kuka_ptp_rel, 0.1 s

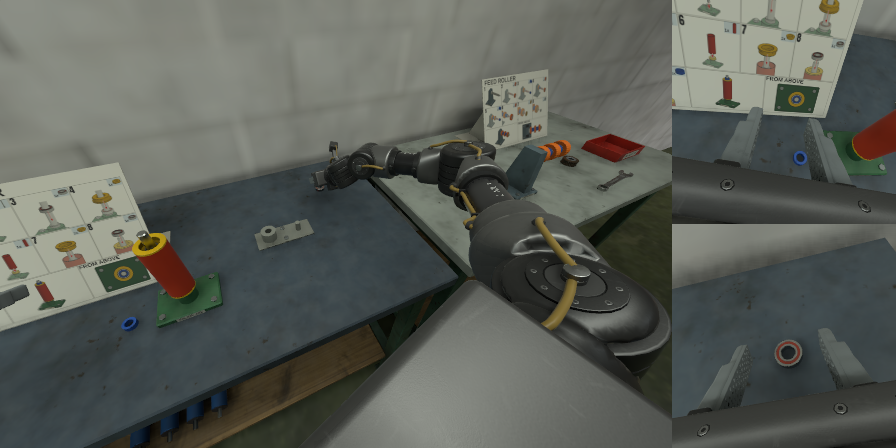R joints 73 55 -87 79 -26 -34 -73, 738 -497 60, 79 -20 -58, -24 -97 0, 65. L joints 71 49 -53 123 -70 -35 -59, 605 223 213, 75 -34 -56, -41 -91 0, 41. Torso joints 747. Base. Head -39 44. Camera 115 -53 567, 56 -46 -69, -63 -77 0

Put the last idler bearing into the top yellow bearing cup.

R: PTP_REL {A1 -0.01, A2 -0.03, A3 -0.02, A4 -0.11, A5 0.03, A6 0.08, A7 -0.02}
L: PTP_REL {A1 0.03, A2 -0.07, A3 -0.03, A4 -0.06, A5 -0.03, A6 -0.02, A7 0.00}
